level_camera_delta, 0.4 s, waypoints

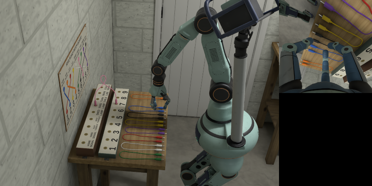R 114 1147 1509, -1 100 0, -99 -1 12, 34, tips 0 -45 147, 13 8 147, -13 8 146. Base. Camera 1239, 1 57 82, 100 -2 0

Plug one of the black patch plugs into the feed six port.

R512546502501497500501t500500500i500500500m500500500 B500500500
